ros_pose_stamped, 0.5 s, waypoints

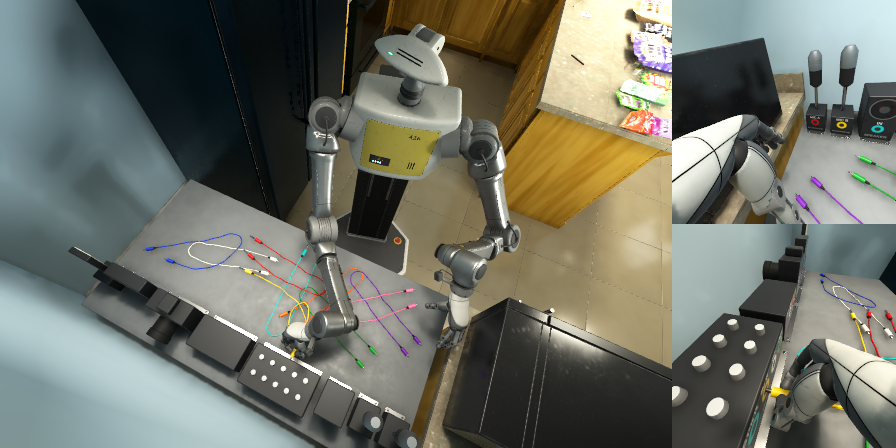R 728 -204 48, 49 4 -87, -34 -91 -24, 0, tips 18 39 122, 19 61 122, 7 49 67, -11 47 60. L 578 221 194, 16 -34 -93, -91 -42 0, 104, tips 9 10 133, 25 -112 135, 6 -113 135, -11 -113 131. Base. Camera 844 -84 1229, -47 -6 -88, -19 98 4
right_pose: {position: {x: 0.7276, y: -0.2038, z: 0.0475}, orientation: {x: -0.947, y: 0.199, z: -0.242, w: 0.074}}
right_gripper: {position: 0.0001}
right_thumb: {thumb_x: 0.0177, thumb_y: 0.0385, thumb_z: 0.1216}
right_index: {index_x: 0.0194, index_y: 0.0607, index_z: 0.1225}
right_middle: {middle_x: 0.0068, middle_y: 0.0489, middle_z: 0.0670}
right_ring: {ring_x: -0.0111, ring_y: 0.0472, ring_z: 0.0603}
left_pose: {position: {x: 0.5777, y: 0.2207, z: 0.1943}, orientation: {x: 0.827, y: -0.528, z: 0.162, w: 0.104}}
left_gripper: {position: 0.1037}
left_thumb: {thumb_x: 0.0088, thumb_y: 0.0100, thumb_z: 0.1331}
left_index: {index_x: 0.0249, index_y: -0.1124, index_z: 0.1349}
left_middle: {middle_x: 0.0065, middle_y: -0.1127, middle_z: 0.1353}
left_ring: {ring_x: -0.0114, ring_y: -0.1132, ring_z: 0.1313}
base: {forward: 0.0000, left: 0.0000, turn_left: 0.000}

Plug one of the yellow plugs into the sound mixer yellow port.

right_pose: {position: {x: 0.7413, y: -0.2075, z: 0.0471}, orientation: {x: -0.946, y: 0.198, z: -0.244, w: 0.074}}
right_gripper: {position: 0.0000}
right_thumb: {thumb_x: 0.0227, thumb_y: 0.0765, thumb_z: 0.0986}
right_index: {index_x: 0.0274, index_y: 0.0277, index_z: 0.0945}
right_middle: {middle_x: 0.0068, middle_y: 0.0489, middle_z: 0.0663}
right_ring: {ring_x: -0.0110, ring_y: 0.0472, ring_z: 0.0604}
left_pose: {position: {x: 0.5797, y: 0.2197, z: 0.1933}, orientation: {x: 0.828, y: -0.528, z: 0.161, w: 0.104}}
left_thumb: {thumb_x: 0.0088, thumb_y: 0.0099, thumb_z: 0.1331}
left_index: {index_x: 0.0249, index_y: -0.1125, index_z: 0.1348}
left_middle: {middle_x: 0.0065, middle_y: -0.1125, middle_z: 0.1353}
base: {forward: 0.0002, left: 0.0000, turn_left: 0.000}
